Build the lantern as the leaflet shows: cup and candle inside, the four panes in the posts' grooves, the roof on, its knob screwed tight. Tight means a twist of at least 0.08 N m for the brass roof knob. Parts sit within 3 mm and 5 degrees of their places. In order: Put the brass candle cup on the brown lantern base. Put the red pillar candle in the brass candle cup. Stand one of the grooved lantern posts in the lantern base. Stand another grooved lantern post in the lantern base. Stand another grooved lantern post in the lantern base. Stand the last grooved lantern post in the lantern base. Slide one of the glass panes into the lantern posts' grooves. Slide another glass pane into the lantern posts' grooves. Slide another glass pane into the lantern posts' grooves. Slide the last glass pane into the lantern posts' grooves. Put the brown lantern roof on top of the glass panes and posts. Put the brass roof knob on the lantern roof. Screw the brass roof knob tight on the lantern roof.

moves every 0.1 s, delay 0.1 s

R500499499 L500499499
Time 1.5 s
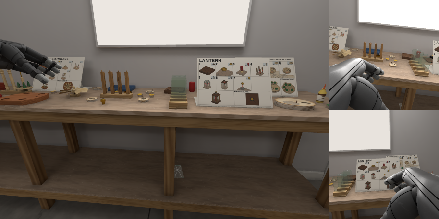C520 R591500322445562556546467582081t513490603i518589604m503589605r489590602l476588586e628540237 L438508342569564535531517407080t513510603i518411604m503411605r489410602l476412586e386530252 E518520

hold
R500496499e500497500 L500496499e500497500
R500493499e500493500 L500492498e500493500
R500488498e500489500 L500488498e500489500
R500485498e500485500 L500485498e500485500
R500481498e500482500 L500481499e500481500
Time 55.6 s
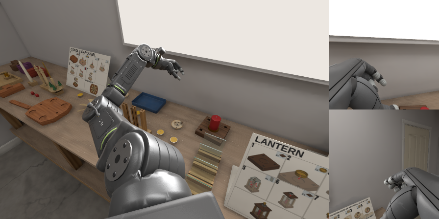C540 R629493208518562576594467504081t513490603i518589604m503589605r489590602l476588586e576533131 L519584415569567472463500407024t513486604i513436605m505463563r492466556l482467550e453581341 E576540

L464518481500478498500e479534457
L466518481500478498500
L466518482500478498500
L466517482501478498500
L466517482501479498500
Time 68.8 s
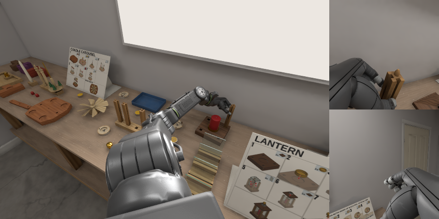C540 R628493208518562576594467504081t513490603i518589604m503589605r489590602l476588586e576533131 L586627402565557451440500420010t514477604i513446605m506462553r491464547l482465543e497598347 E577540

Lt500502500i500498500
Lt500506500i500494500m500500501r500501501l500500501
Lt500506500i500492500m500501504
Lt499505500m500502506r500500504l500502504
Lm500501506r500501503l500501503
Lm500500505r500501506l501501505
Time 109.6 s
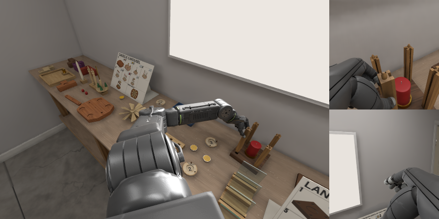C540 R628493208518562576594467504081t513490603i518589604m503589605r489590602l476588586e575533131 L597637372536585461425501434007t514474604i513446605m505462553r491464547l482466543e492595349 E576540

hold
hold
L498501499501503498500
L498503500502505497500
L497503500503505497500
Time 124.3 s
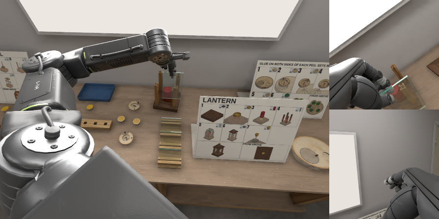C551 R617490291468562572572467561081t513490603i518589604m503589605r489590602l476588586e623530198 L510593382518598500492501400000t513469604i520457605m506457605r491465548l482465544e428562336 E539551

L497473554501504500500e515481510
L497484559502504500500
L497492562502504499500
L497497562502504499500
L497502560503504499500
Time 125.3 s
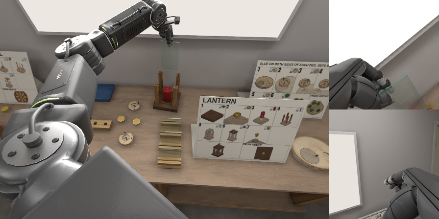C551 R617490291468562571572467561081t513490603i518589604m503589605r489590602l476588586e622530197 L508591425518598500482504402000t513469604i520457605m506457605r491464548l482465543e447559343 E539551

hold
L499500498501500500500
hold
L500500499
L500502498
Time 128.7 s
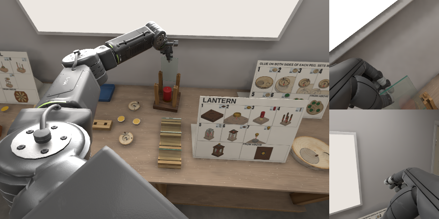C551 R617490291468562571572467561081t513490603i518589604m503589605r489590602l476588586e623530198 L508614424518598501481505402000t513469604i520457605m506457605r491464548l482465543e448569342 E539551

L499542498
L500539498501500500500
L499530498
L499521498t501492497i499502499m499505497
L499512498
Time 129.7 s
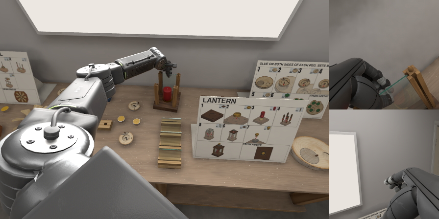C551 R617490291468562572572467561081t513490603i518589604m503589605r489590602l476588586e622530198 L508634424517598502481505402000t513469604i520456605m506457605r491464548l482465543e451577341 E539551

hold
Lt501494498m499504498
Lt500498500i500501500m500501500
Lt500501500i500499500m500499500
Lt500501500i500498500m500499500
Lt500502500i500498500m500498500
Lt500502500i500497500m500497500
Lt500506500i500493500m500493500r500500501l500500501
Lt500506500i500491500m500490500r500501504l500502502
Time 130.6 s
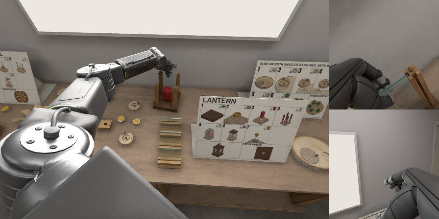C551 R617490291468562571572467561081t513490603i518589604m503589605r489590602l476588586e623530198 L508634424517598502481505402005t513472604i520454605m506454605r491464548l482465543e452577341 E539551

Lt500504500r500501503l500501502
Lr501502503l501501504
Lr501502503
Ll501501503
Lr500500502l500501502
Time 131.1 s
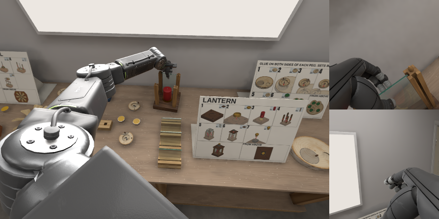C551 R617490291468562571572467561081t513490603i518589604m503589605r489590602l476588586e623530198 L508634424517598502481505402019t513476604i520445605m506445605r492467553l482467548e452577341 E539551

hold
Ll500500501
Lr500500501
L499497498
L497487498r500499501
L496476496500502501500t500502500i500498500m500498500
L495473490501507502500
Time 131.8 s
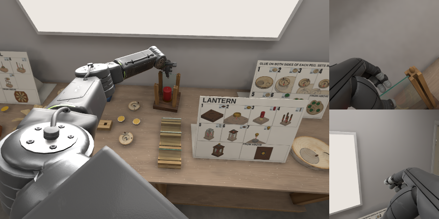C551 R617490291468562571572467561081t513490603i518589604m503589605r489590602l476588586e622530198 L508631424517599502480505402019t513477604i520445605m506445605r492466555l482467550e450575341 E539551

L496478481501514503500m500499500e478486499
L496487475502519503500
L497493471503522502500
L498497470503523502500
L498499470503523503500
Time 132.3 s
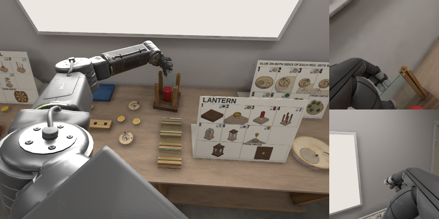C551 R617490291468562571572467561081t513490603i518589604m503589605r489590602l476588586e623530198 L506625414513599502455508411022t513478604i520443605m506443605r492466555l482467550e438570339 E539551

L499500470503523503500
L499500470503523503500
L498500470503523502500
L498499470503523502500
L498499470503523502500
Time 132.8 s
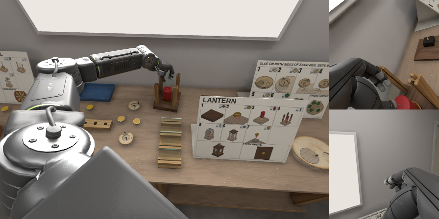C551 R617490291468562571572467561081t513490603i518589604m503589605r489590602l476588586e623530198 L506625401509599504427510433022t513478604i520443605m506443605r492466555l482467550e430568335 E539551

L498500469503523503500
L498500469503523503500
L499500469504523503500
L499499470504523503500
L499499470503523503500
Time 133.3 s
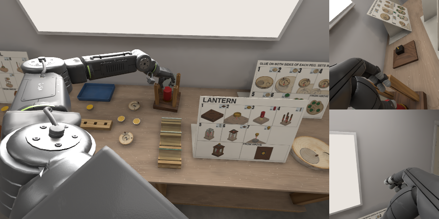C551 R617490291468562571572467561081t513490603i518589604m503589605r489590602l476588586e623530198 L505625388506600508408509463022t513478604i520443605m506443605r492466555l482467550e424566332 E539551

L498500470503523503500
L498500470503523502500
L498499470503523502500
L498500469503523501500
L498500469503523501500
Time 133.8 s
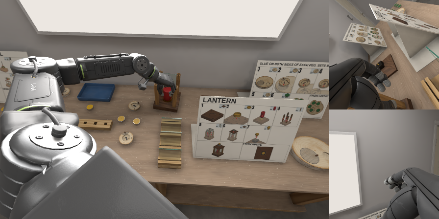C551 R617490291468562571572467561081t513490603i518589604m503589605r489590602l476588586e623530198 L505625376506599511400506497022t513478604i520443605m506443605r492466555l482467550e421565330 E539551

L497500470504523500500
L497500470504523500500
L497500470503523499500
L497500470503523499500
L497500470503523498500
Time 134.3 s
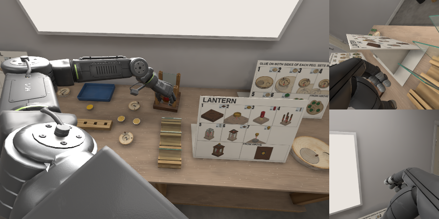C551 R617490291468562571572467561081t513490603i518589604m503589605r489590602l476588586e623530198 L504625363510598515405505532022t513478604i520443605m506443605r492466555l482467550e418563328 E539551

L498500470503523498500
L497500470503523497500
L497500470503523497500
L497499470503523496500
L497500471503523497500
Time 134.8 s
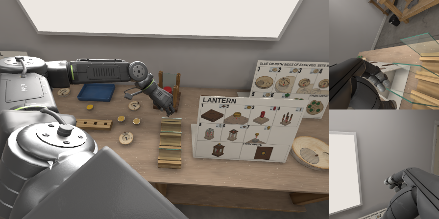C551 R617490291468562571572467561081t513490603i518589604m503589605r489590602l476588586e623530198 L504625350520597515423506563022t513478604i520443605m506443605r492466555l482467550e416562327 E539551

L497500471503523497500
L497500471502523497500
L497500471502523496500
L497500471502523496500
L497499471503522497500e503501502
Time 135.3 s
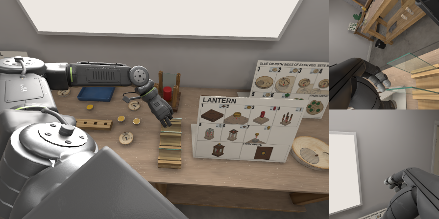C551 R617490291468562571572467561081t513490603i518589604m503589605r489590602l476588586e623530198 L503625337530595511451506587022t513478604i520443605m506443605r492466555l482467550e415563327 E539551

L498499471503522497500e503499503
L498499472503522497500e504502503
L497500472503523496500
L497501471503523496500
L498502472503522497500
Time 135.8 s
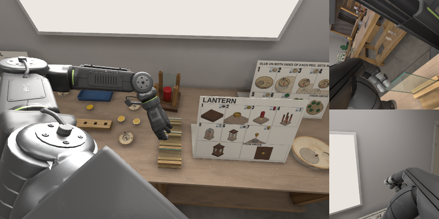C551 R617490291468562571572467561081t513490603i518589604m503589605r489590602l476588586e623530198 L502625324538593504484502599022t513478604i520443605m506443605r492466555l482467550e416563328 E539551

L500505474502520497500
L504512480502515498500
L507518487501509499500
L506515494
hold
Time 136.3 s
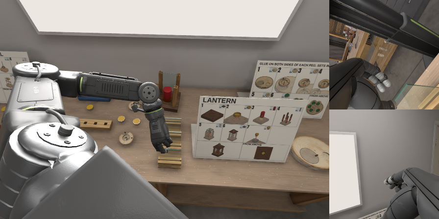C551 R617490291468562571572467561081t513490603i518589604m503589605r489590602l476588586e623530198 L504630316540592498505500600022t513478604i520443605m506443605r492466555l482467550e421569330 E539551

hold
hold
hold
hold
hold
hold
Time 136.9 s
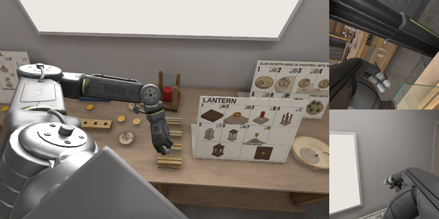C551 R617490291468562571572467561081t513490603i518589604m503589605r489590602l476588586e623530198 L505631316540592498504500600022t513478604i520443605m506443605r492466555l482467550e421569330 E539551

L499500500
hold
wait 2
L504509499500502500500
L508518499500503500500
L510524498
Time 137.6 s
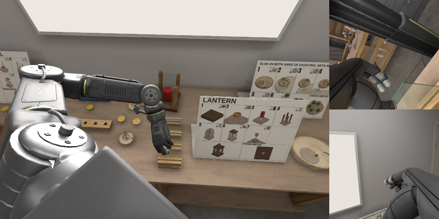C551 R617490291468562572572467561081t513490603i518589604m503589605r489590602l476588586e623530198 L506634317540591497506500600022t513478604i520443605m506443605r492466555l482467550e423572330 E539551

L509522498
L505515498
hold
hold
Lt500498500i500503500m500503500
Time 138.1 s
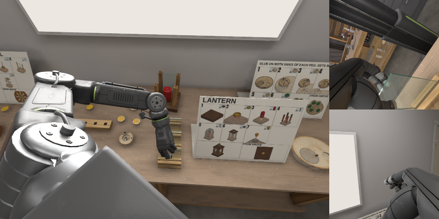C551 R617490291468562571572467561081t513490603i518589604m503589605r489590602l476588586e623530198 L508640316540592497507500600022t513478604i520443605m506443605r492466555l482467550e426576331 E539551

Lt500495500i500505500m500505500
Lm500505500
Lt500496500i500505500m500506500
Lt500497500i500505500m500506500
L500499499t500497500i500505500m500506500
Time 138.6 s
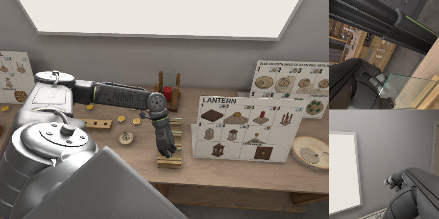C551 R617490291468562571572467561081t513490603i518589604m503589605r489590602l476588586e623530198 L508640316540592497507500600010t513473604i520450605m506451606r492466555l482467550e426576331 E539551

Lt500497500i500505500m500506500
Lt500496500i500506500m500505500
Li500506500
Lt500496500
Lt500497499i499502499m499503498
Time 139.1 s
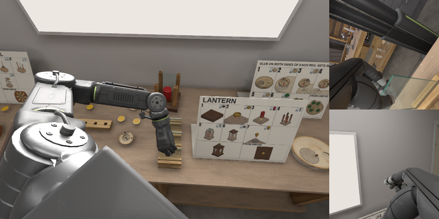C551 R617490291468562571572467561081t513490603i518589604m503589605r489590602l476588586e623530198 L508640316540592497507500600001t513470605i521456606m506457606r492466555l482467550e426576331 E539551

Lt501493497i498503498m499505497r500500498l500500498
hold
Lt501490497i499503499m500505498r500500497l501500498
Li500502499m500504499l501500498
Lr499500498
hold
Lr500500498l500500498
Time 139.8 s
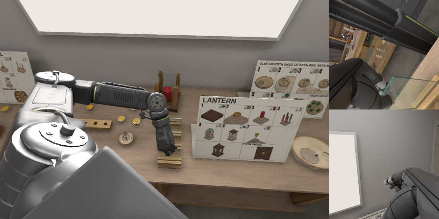C551 R617490291468562571572467561081t513490603i518589604m503589605r489590602l476588586e623530198 L508640316540592497507500600000t513470605i520459605m505459606r491466551l483467546e426576331 E539551

L499498500
L499487500
L499474500t500490497r500499498l500499499
L499461502500498499500
L498453505500496499500
L497446511500493500500
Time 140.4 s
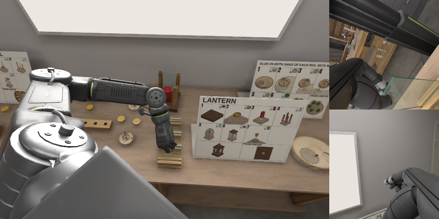C551 R617490291468562571572467561081t513490603i518589604m503589605r489590602l476588586e623530198 L508630317541591498506500600000t512470605i520459605m506459606r492465549l482466544e423571331 E539551

L497441515499490500500
L497438519499489500500t501490497i500501500r499499499l500499499
L497438521499487500500
L496441526499485500500
L495445532499483499500
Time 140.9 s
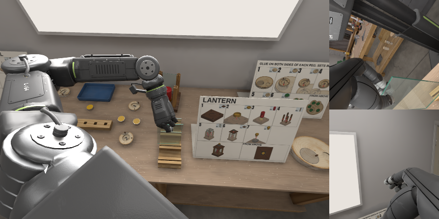C551 R617490291468562572572467561081t513490603i518589604m503589605r489590602l476588586e623530198 L507604325540591504489500599000t512470604i520458606m506458606r491465548l482465543e417560329 E539551

L494454540499481499500
L494463546499479499500
L493474551499477500500
L493483553500477499500
L493491554500477499500
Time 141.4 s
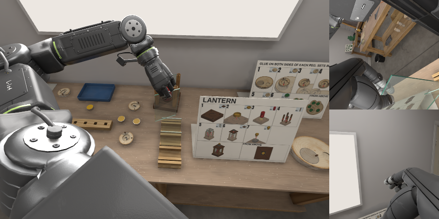C551 R617490291468562572572467561081t513490603i518589604m503589605r489590602l476588586e623530198 L504587345538591515460502591000t513470604i520458606m506458606r491464548l482465543e415556328 E539551

L493496554500477499500e502498503
L493498554500477500500
L493499555500476500500
L493500555500476500500
L493500555501477499500
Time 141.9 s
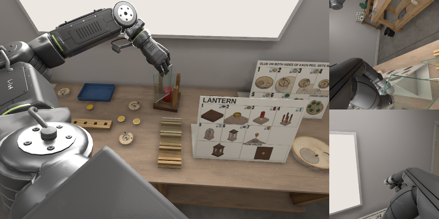C551 R617490291468562572572467561081t513490603i518589604m503589605r489590602l476588586e623530198 L501585370532591526430504572000t513470604i520458606m506458606r491464548l482465543e418556330 E539551

L493500555501477500500
L493499555501477500500
L494499555500476500500
L494500554501476500500
L494502553501477500500
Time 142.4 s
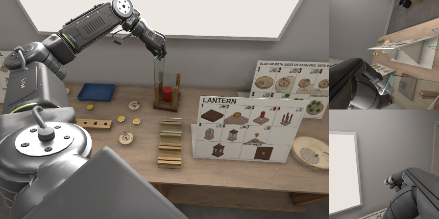C551 R617490291468562571572467561081t513490603i518589604m503589605r489590602l476588586e623530198 L497585393523592533412505547000t513470604i520458606m506458606r491464548l482465543e424558334 E539551

L494506549501479500500
L496513536501484500500
L498519521501490500500
L499516508
L499508502
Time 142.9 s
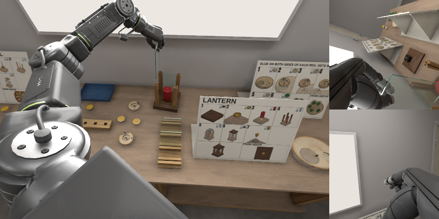C551 R617490291468562571572467561081t513490603i518589604m503589605r489590602l476588586e623530198 L495589412513592538402506521000t513469604i520458606m506458606r491464548l482465543e432561338 E539551

hold
hold
hold
hold
hold
